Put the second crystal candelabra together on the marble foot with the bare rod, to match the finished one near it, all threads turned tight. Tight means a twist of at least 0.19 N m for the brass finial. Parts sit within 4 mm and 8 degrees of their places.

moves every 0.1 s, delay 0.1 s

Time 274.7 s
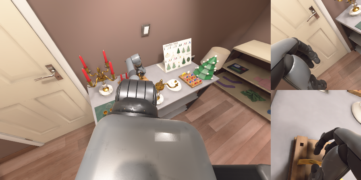C550 R513657433469594512595530508010t517528607i526565609m506544574r487540566e503600334 L384568210498600501541502409039t517481624i526425625m506425625r487460567e441545116 E416550

R498505501
hold
hold
hold
Rt500503500i500495500
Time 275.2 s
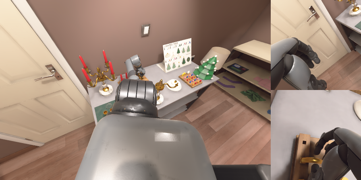C550 R512658433469594512595530508010t517528607i526565609m506544574r487540566e502600335 L384568210498600501541502409039t517481624i526425625m506425625r487460567e440545116 E416550

hold
Rt500503500i500495500
Rt500503500i500495500
Ri500495500
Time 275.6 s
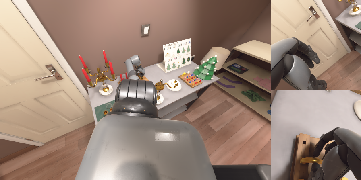C550 R512658433469594512595530508004t517531608i525559609m506544574r487540566e502600334 L384568210498600501541502409039t517481624i526425625m506425625r487460567e440545116 E416550

Rt500499500i500495500
Rt500497500i499495500
Rt501503498i500497498
Rt501512495i499491494m500500498r500500498
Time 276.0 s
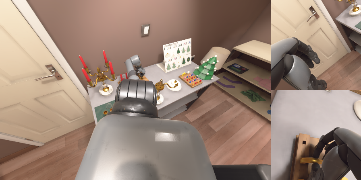C550 R512658433469594512595530508003t517530607i525554609m506544574r487540566e502600334 L384568210498600501541502409039t517481624i526425625m506425625r487460567e440545116 E416550

Rt502514494i500491493m500500497r500500497
Rt501509497i499494496
Rt502509497i499492496m500500497r500500497
Rm500500497r500500497
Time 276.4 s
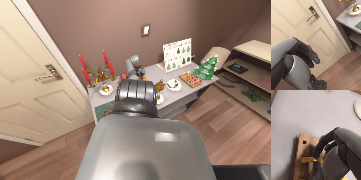C550 R512658433469594512595530508000t517533607i525554608m506544571r487540563e502600334 L384568210498600501541502409039t517481624i526425625m506425625r487460567e441545116 E416550

R501500499m500500497
Rm500500497r500500497
R500498499
R500495500t502511496i499490494m500500497r500501497
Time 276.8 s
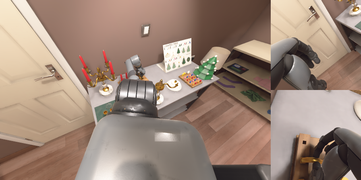C550 R512658433470594512595530508000t517533607i525554609m506544568r487540560e502600334 L384568210498600501541502409039t517481624i526425625m506425625r487460567e441545116 E416550

R501490500t503513494i499488492m500500497
R501485500t503515492i499486490m500500497r500501498
R500483499500499500500t503510495i499490493m500500497r500501498
R500481500500497500500t503508497i500492495m500501498
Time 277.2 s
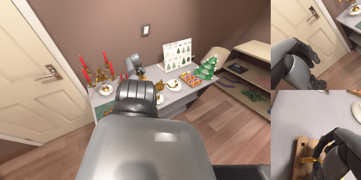C550 R512653433469594512595530508000t516534606i525553608m506544564r487542557e503600334 L384568210498600501541502409039t517481624i526425625m506425625r487460567e440545116 E416550

R502481499500493500500t503509497i499491495r500501499
R504484496499487500500t503511495i499489493
R506486492499482499500t504514493i499487491
R508487490500481500500t504516492i499485489
